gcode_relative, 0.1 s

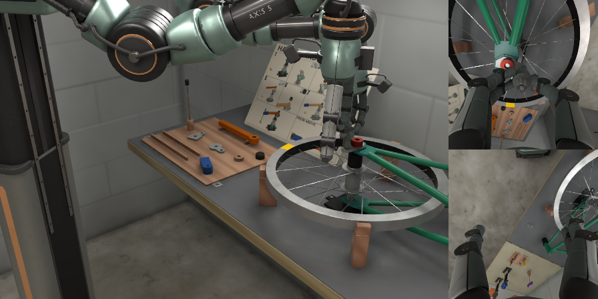R 619 -137 1159, 0 0 -100, 0 100 0, 126, tips 0 -75 146, 12 74 147, -12 74 147. L 622 191 1023, 0 0 -100, -38 -93 0, 21, tips 0 19 145, 12 -19 146, -12 -19 146. Base. Camera 681 -831 1461, -30 85 -44, 95 32 -2

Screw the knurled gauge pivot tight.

T2 G91 G1 X0.0 Y0.1 Z0.3 A0.0 B0.0 C-12.2 S6.5
